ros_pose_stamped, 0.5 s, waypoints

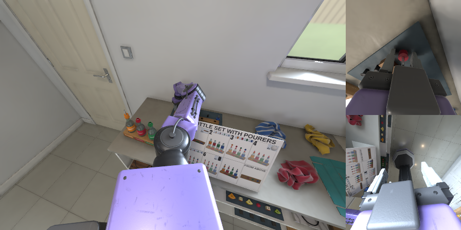R 483 -72 433, 0 0 -100, 0 -100 0, 94. L 167 811 26, 0 0 -100, 92 38 0, 43. Base. Head 85 46. Camera 57 81 704, 6 69 -72, 100 -9 0
right_pose: {position: {x: 0.4835, y: -0.0724, z: 0.4328}, orientation: {x: -1.000, y: 0.001, z: 0.000, w: 0.000}}
right_gripper: {position: 0.0940}
left_pose: {position: {x: 0.1667, y: 0.8114, z: 0.0261}, orientation: {x: -0.556, y: -0.831, z: 0.001, w: 0.001}}
left_gripper: {position: 0.0430}
base: {forward: 0.0000, left: 0.0000, turn_left: 0.000}
head: {pan: 1.483, tilt: 0.798}

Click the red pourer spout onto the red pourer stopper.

right_pose: {position: {x: 0.4834, y: -0.0729, z: 0.4327}, orientation: {x: -1.000, y: 0.001, z: 0.000, w: 0.000}}
left_pose: {position: {x: 0.1669, y: 0.8109, z: 0.0237}, orientation: {x: -0.556, y: -0.831, z: 0.000, w: 0.002}}
left_gripper: {position: 0.0030}
base: {forward: 0.0001, left: -0.0001, turn_left: 0.000}
head: {pan: 1.481, tilt: 0.798}
